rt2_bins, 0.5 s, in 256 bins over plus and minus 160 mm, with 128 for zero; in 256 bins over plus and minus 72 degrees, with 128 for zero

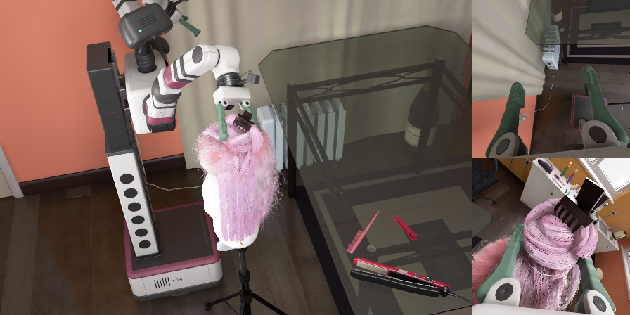R 265 -680 591, 0 -86 -52, -91 -22 36, 82. L 243 273 390, 61 24 -76, 31 -95 -5, 100. Camera 102 -1739 1480, 10 74 -67, 98 -19 -6

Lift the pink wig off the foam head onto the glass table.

0 127 128 128 128 128 128 68 128 128 128 128 128 128 0
